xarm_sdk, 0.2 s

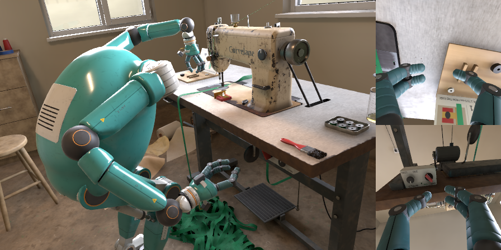R 94 -487 669, 97 -19 14, 19 98 0, 26, tips 0 -22 145, 12 21 147, -12 21 147. L 567 47 817, 10 -3 -99, 23 97 0, 50, tips 0 36 135, 12 -31 130, -12 -31 131. Base. Camera -509 -930 1150, 65 65 -40, 67 -73 -11
right.set_servo_cartesian([94.1, -487.1, 669.5, -0.9, 82.0, -12.0])
right.set_gripper_position(174)
right.move_thumb(0.0, -22.2, 145.5)
right.move_index(11.5, 20.6, 146.7)
right.move_middle(-11.5, 20.6, 146.7)
left.set_servo_cartesian([567.0, 46.8, 817.5, -179.8, 5.9, 166.5])
left.set_gripper_position(335)
left.move_thumb(0.0, 35.8, 135.5)
left.move_index(11.5, -30.8, 130.3)
left.move_middle(-11.5, -31.0, 130.8)
base.move(0.0, 0.0, 0.0)

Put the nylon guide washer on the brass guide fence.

right.set_servo_cartesian([94.0, -487.1, 669.3, -0.8, 82.0, -12.0])
right.set_gripper_position(176)
right.move_thumb(0.0, -22.3, 146.0)
right.move_index(11.5, 21.0, 146.8)
right.move_middle(-11.5, 21.0, 146.8)
left.set_servo_cartesian([625.9, 60.6, 813.4, -180.3, 3.1, 168.3])
left.set_gripper_position(291)
left.move_thumb(0.0, 32.0, 132.5)
left.move_index(11.5, -28.6, 130.4)
left.move_middle(-11.5, -29.1, 130.3)
base.move(0.1, -0.1, 0.0)
